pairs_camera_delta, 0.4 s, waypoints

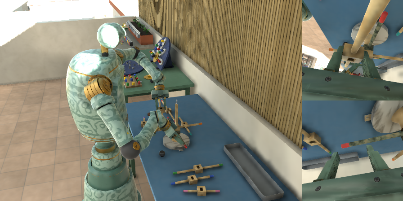R 160 221 1664, 63 62 46, -24 -41 88, 60. L 65 53 1909, 6 97 -24, 100 -5 4, 39. Base. Camera 1058, -3 -90 -44

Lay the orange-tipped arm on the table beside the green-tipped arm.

R: position x=-31 y=-57 z=+74 rotation rx=+0.2 ry=+0.1 rz=-0.3 | L: position x=-23 y=+63 z=+71 rotation rx=+0.2 ry=+3.5 rz=+1.5 grip=-10 | base forward=+0 left=+0 turn_left=+0.0
